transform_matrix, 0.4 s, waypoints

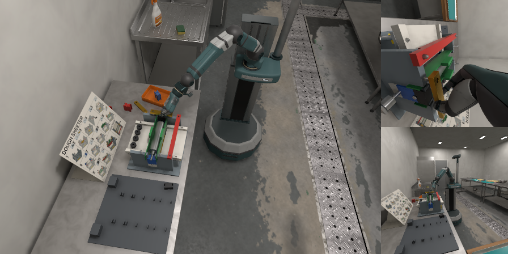R 615 -501 199, 1 -67 -74, 100 3 -1, 10, tips 15 29 124, 15 62 126, 6 45 63. Base. Camera 1497 -209 1305, -59 -8 -80, -17 99 2
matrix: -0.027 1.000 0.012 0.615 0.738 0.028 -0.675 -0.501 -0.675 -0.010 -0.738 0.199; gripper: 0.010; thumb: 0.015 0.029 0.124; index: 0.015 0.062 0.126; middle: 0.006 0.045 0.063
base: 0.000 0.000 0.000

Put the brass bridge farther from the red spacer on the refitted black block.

matrix: -0.027 1.000 0.009 0.615 0.737 0.026 -0.676 -0.501 -0.675 -0.011 -0.737 0.180; gripper: 0.000; thumb: 0.016 0.044 0.120; index: 0.018 0.047 0.121
